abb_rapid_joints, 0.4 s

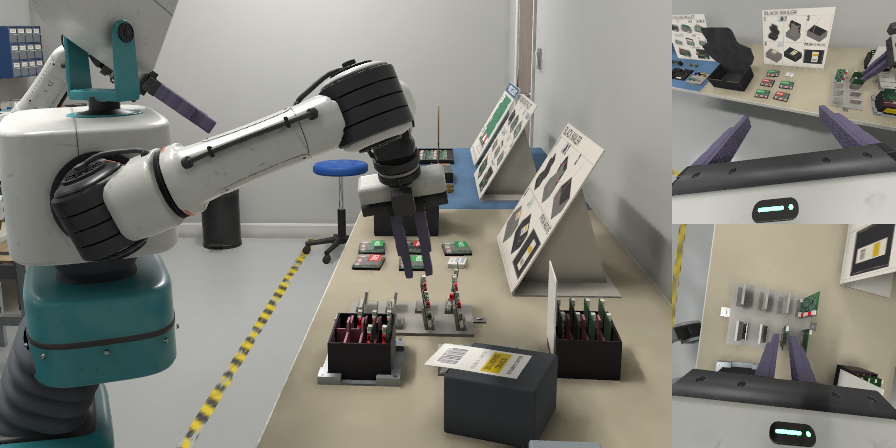R joints 112 20 -108 92 -80 63 4, 529 -7 106, 27 22 -94, 89 -42 16, 20. L joints 111 121 -41 140 -61 91 24, 264 387 316, 79 -5 -61, -6 -100 0, 128. Torso joints 311. Base. Camera 16 -1184 474, 30 93 -22, 95 -31 -2
T_ROB_R: MoveAbsJ [112.5,19.9,-107.8,92.4,-79.8,62.5,4.3], vmax, fine, tool0;
T_ROB_R: g_MoveTo 19.7;
T_ROB_L: MoveAbsJ [111.2,121.4,-40.8,139.9,-60.8,90.5,23.7], vmax, fine, tool0;
T_ROB_L: g_MoveTo 128.0;
Set_torso [311.1];
Set_base [0.0,0.0,0.0];

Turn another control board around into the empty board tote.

T_ROB_R: MoveAbsJ [110.6,19.8,-109.0,92.4,-81.8,60.7,4.7], vmax, fine, tool0;
Set_base [-0.1,0.0,0.0];
